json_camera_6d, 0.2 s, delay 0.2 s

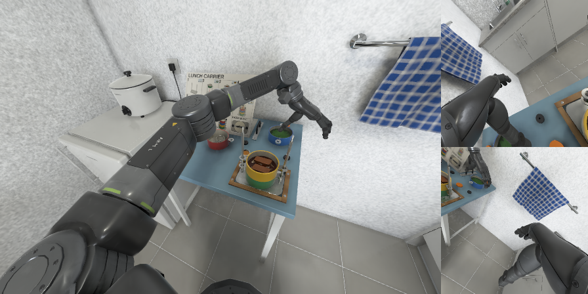R 476 108 90, 9 74 67, 32 -65 68, 96, tips 15 -12 123, 21 106 124, 4 106 125, -13 107 122, -28 104 102. L 298 -47 542, 9 74 66, -93 -17 32, 96, tips 14 27 114, 21 -121 115, 4 -121 116, -13 -122 112, -29 -118 92. Base. Head 34 35. Camera 1283, -9 -75 -66
{"right": {"position": [0.476, 0.108, 0.090], "rotation": [-0.942, -0.156, 0.296, 0.323, -0.653, 0.685], "gripper": 0.096, "thumb": [0.015, -0.012, 0.123], "index": [0.021, 0.106, 0.124], "middle": [0.004, 0.106, 0.125], "ring": [-0.013, 0.107, 0.122], "little": [-0.028, 0.104, 0.102]}, "left": {"position": [0.298, -0.047, 0.542], "rotation": [-0.352, 0.645, -0.678, -0.932, -0.173, 0.319], "gripper": 0.096, "thumb": [0.014, 0.027, 0.114], "index": [0.021, -0.121, 0.115], "middle": [0.004, -0.121, 0.116], "ring": [-0.013, -0.122, 0.112], "little": [-0.029, -0.118, 0.092]}, "base": [0.000, 0.000, 0.000], "head": [0.595, 0.604]}

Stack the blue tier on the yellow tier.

{"right": {"position": [0.474, 0.103, 0.096], "rotation": [-0.942, -0.152, 0.299, 0.323, -0.650, 0.688], "gripper": 0.096, "thumb": [0.015, -0.012, 0.123], "index": [0.021, 0.106, 0.124], "middle": [0.004, 0.106, 0.125], "ring": [-0.013, 0.107, 0.122], "little": [-0.028, 0.104, 0.102]}, "left": {"position": [0.297, -0.049, 0.548], "rotation": [-0.351, 0.641, -0.682, -0.932, -0.169, 0.321], "gripper": 0.096, "thumb": [0.015, 0.027, 0.114], "index": [0.021, -0.121, 0.114], "middle": [0.004, -0.121, 0.116], "ring": [-0.013, -0.122, 0.112], "little": [-0.029, -0.118, 0.092]}, "base": [0.056, 0.083, -0.044], "head": [0.595, 0.604]}
